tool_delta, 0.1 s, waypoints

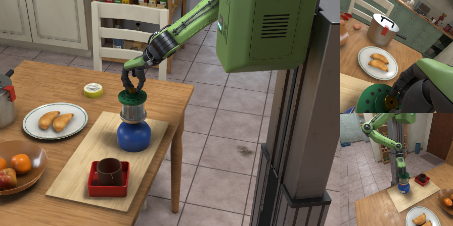R -114 841 1385, -5 100 2, -83 -5 55, 16, tips 12 32 123, 24 65 125, 6 61 123, -10 42 56. Base. Camera 1086, 1 56 83, 100 -1 0

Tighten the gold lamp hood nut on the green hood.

R505501500502496549485t504511497i499494498m500499500r500500500 B500500501
